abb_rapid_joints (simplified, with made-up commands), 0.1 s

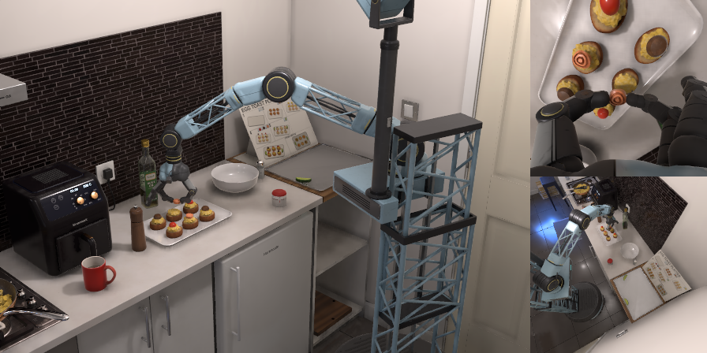R joints -49 63 7 61 -7 57 4, 593 686 85, -1 -1 -100, 61 79 -1, 25, tips 0 -26 158, 30 108 169, 0 22 160, -30 108 169. Torso joints 654. Camera -1778 1578 1354, 80 -43 -42, -48 -88 0
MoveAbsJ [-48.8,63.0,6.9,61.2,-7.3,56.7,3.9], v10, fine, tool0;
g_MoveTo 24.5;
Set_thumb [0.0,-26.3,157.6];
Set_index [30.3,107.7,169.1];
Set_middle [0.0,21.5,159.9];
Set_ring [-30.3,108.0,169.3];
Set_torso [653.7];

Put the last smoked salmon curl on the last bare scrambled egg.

MoveAbsJ [-49.2,65.2,6.8,58.6,-7.4,56.2,4.1], v150, fine, tool0;
g_MoveTo 9.6;
Set_thumb [0.0,-24.4,156.7];
Set_index [30.3,108.2,169.0];
Set_middle [0.0,19.2,158.5];
Set_ring [-30.3,108.7,168.9];
